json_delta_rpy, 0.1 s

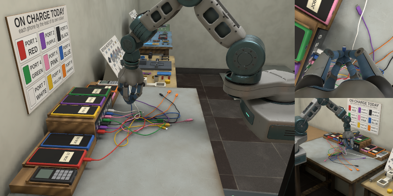R 622 -88 72, 9 -13 -99, -97 22 -11, 0, tips 0 -12 159, 14 0 158, 0 7 159, -9 0 159. Base. Camera 433 862 530, 11 -90 -42, -99 -12 0

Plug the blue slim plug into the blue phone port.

{"arm": {"position": {"x": -6.9, "y": 17.2, "z": 4.5}, "rotation": {"roll": -0.2, "pitch": 0.0, "yaw": 1.5}}}
